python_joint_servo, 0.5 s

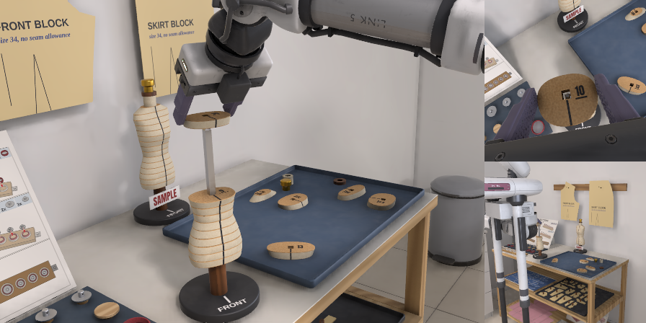R joints -117 95 77 102 62 61 29, 596 421 1071, 69 -14 -71, -20 -98 0, 68. Torso joints 629. Base. Camera 25 830 1213, 74 -61 -30, -65 -76 -5
arm.servo_j([-2.040, 1.661, 1.338, 1.774, 1.084, 1.071, 0.498])
arm.gripper.move(0.068)
torso.move(0.629)
base.move(0.000, 0.000, 0.000)

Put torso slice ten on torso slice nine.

arm.servo_j([-2.047, 1.537, 1.395, 1.813, 1.209, 1.041, 0.505])
arm.gripper.move(0.065)
torso.move(0.631)
